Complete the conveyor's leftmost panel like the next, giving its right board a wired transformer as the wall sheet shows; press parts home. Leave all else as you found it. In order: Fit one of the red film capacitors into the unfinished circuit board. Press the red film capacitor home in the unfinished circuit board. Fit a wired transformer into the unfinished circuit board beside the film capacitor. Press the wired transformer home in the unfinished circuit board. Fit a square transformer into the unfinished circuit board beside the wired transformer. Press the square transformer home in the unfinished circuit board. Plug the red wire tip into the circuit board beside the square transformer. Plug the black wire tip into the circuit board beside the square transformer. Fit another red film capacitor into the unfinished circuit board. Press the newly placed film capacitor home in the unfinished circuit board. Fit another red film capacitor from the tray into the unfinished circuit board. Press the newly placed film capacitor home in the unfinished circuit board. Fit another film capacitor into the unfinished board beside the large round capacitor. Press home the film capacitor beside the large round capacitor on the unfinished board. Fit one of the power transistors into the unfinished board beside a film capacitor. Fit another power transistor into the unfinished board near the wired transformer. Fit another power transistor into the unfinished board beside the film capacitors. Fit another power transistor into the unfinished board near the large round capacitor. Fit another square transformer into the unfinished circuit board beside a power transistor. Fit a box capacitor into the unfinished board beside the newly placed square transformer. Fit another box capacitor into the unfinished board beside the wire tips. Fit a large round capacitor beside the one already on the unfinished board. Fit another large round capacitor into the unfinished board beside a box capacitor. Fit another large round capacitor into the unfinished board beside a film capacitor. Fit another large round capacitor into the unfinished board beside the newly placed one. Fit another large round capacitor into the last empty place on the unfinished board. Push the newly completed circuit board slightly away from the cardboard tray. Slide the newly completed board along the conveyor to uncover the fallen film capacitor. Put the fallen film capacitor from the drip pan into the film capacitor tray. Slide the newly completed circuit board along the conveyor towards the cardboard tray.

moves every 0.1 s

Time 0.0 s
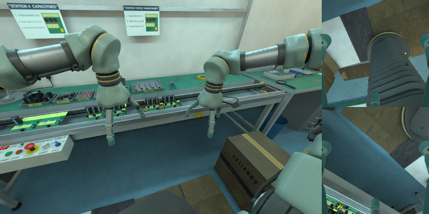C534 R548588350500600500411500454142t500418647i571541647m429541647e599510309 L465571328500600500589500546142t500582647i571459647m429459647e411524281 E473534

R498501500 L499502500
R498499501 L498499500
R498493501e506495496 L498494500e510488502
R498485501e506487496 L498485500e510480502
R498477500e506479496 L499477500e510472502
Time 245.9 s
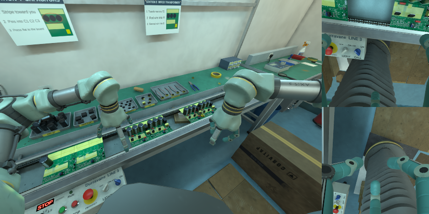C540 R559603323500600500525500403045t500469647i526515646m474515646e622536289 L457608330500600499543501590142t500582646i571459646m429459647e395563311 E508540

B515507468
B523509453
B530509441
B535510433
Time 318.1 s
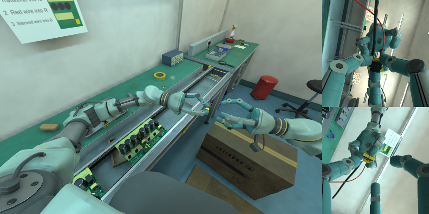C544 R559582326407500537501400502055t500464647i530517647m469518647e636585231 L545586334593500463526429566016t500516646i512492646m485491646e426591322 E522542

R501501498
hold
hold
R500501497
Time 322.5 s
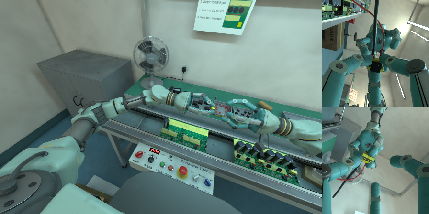C543 R568581330407500537500400501055t500464647i530517647m469518647e647586234 L554585338593500463526429565016t500516646i512492646m485491646e445591329 E522542

hold
hold
hold
hold
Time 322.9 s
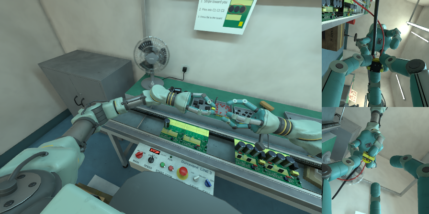C543 R568582330407499537501400501055t500464647i530517647m469518647e643586235 L553585338593500463526429565016t500516646i512492646m485491646e441591329 E522542

hold
hold
hold
R504503499
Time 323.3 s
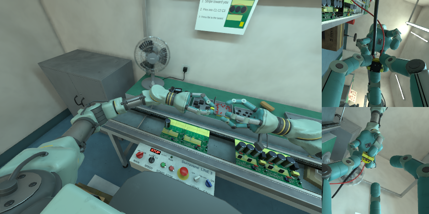C543 R567581330407500537501400501055t500464647i530517647m469518647e645586235 L553585338593500463526429565016t500516646i512492646m485491646e442591328 E522542

hold
hold
hold
R501500498 L500499498500500500500
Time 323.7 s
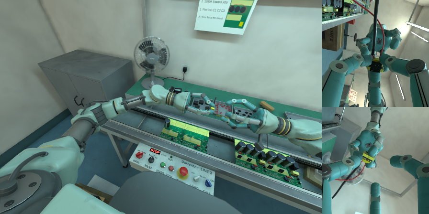C543 R567582330407500537501400501055t500464647i530517647m469518647e644586236 L553585338593500463526429565016t500516646i512492646m485491646e441591328 E522542

hold
hold
hold
hold
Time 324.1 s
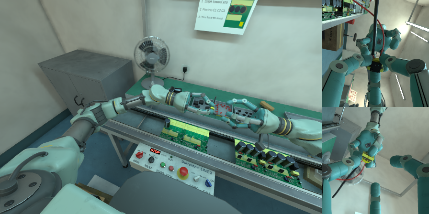C543 R567581329407500537501400501055t500464647i530517647m469518647e644586235 L553585338593500463526429565016t500516646i512492646m485491646e441591328 E522542

R502503500
hold
hold
hold
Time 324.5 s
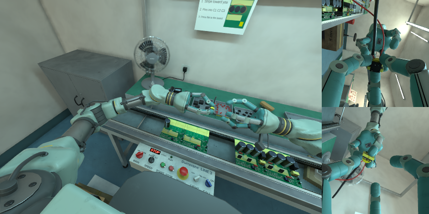C543 R567581329407500537501400501055t500464647i530517647m469518647e644586235 L553585338593500463526429565016t500516646i512492646m485491646e441591328 E522542

R493503503501503500500
R485504507501506499500
R481504508500506499500
R484504507500504499500
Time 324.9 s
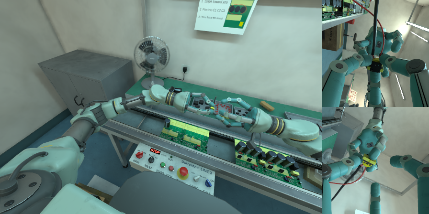C543 R562581332410501543500400501055t500464647i530517647m469518647e644587236 L553585338593500463526429565016t500516646i512492646m485491646e441591328 E522542

R487504506500502500500
R490503505
R493503504
R495502503
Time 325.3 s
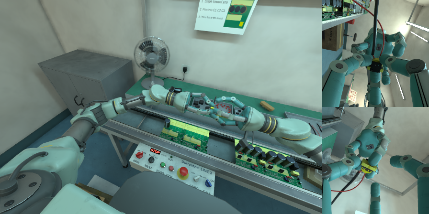C543 R558582334410501544500400500055t500464647i530517647m469518647e642588238 L553585338593500463526429565016t500516646i512492646m485491646e441591328 E522542

R497503502
hold
hold
Rt500504500i496498500m504497500
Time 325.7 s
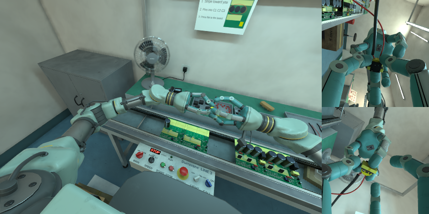C543 R557582334410501544499400500055t500464647i530517647m469518647e642588239 L553585338593500463526429565016t500516646i512493646m486491646e441591328 E522542

Rt500505500i495497500m505497500
Rt500505500i495497500
Rt500506500i495497500m505497500
Rt500506500i495497500m505497500
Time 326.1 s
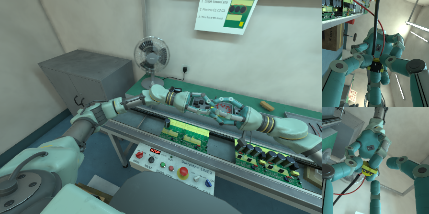C543 R557582334410501544499400501044t500469647i525514647m474515647e642588239 L553585338593500463526429565016t500517647i512493646m485492646e441591328 E522542

Rt500506500i495497500m505497500
Rt500501499i495497499m505497499
Ri495497500m505497500 Lt500491496i491505495m510505495
Ri495497500m506497500 Li490506495m511506495
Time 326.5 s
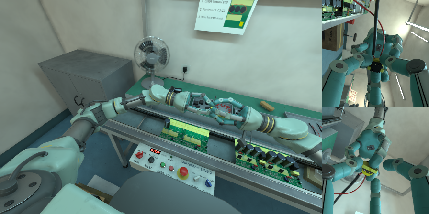C543 R557582334410501544499400501036t500468647i519511647m478513647e642588239 L553585338593500463526429565015t500517646i512493646m486492646e441591328 E522542

Ri496498500 Lt500493497i493504496m508504496
Ri495497499m506496499
Rt500501500i495497500m506496499
Rm506495499
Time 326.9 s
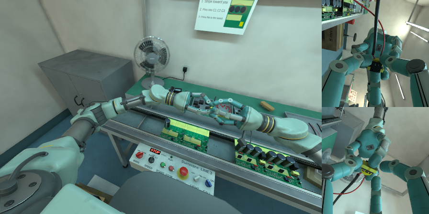C543 R557582334410501544499400500030t500467647i514508647m483511647e642588239 L553585338593500463526429565015t500516646i512493646m486491646e441591328 E522542

Ri496498500m505495499
Rt500502499i495497500m505495499
Ri495497500m505496499
Ri495497500m505496500
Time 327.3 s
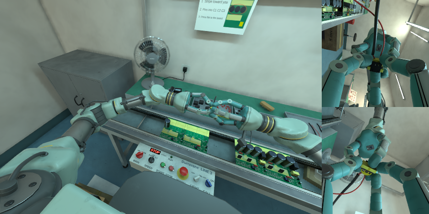C543 R557582334410501544499400500022t500467647i509505647m489508647e642588239 L553585338593500463526429565016t500517646i512493646m486491646e441591328 E522542

R502502500i495497500m504496500
Rt500501500i499499500m504496500
Ri499500499m505496500
Rt500505499i493496496m505496497 L502501497
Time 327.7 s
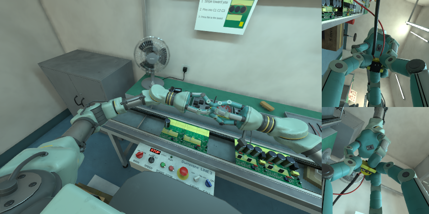C543 R557582334410501544499400500019t500467647i509505648m492506648e642588239 L553585338593500463526429565016t500516646i513493646m486491646e441591328 E522542

Rt500510497i488493493m509494494
Ri487493493m508494493
Rt500510497i488494493
Rm508494494 Lt500492497i491505496m508506496
